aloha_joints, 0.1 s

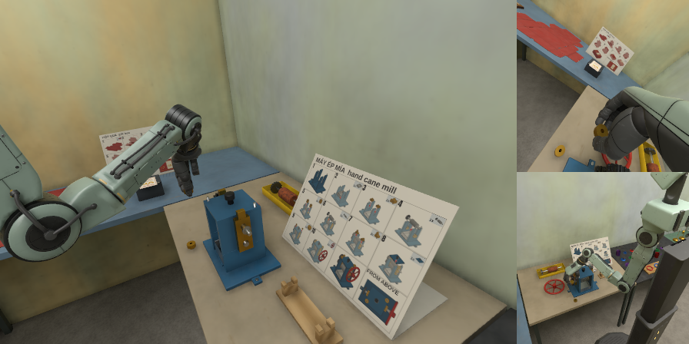R joints -20 3 111 32 -92 -52, 450 257 209, 1 1 -100, 19 98 1, 20, tips 19 36 148, 31 75 150, 8 76 149, -13 52 68. Torso joints 825. Base. Camera 261 -510 553, 47 79 -38, 83 -54 -10
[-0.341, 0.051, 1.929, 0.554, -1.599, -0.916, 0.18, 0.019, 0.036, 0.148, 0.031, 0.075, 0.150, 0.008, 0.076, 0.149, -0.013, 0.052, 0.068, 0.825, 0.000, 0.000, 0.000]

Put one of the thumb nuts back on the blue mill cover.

[-0.221, 0.126, 1.899, 0.638, -1.783, -1.091, 0.05, 0.021, 0.051, 0.144, 0.030, 0.067, 0.148, 0.007, 0.070, 0.147, -0.013, 0.052, 0.068, 0.825, 0.000, 0.000, 0.000]
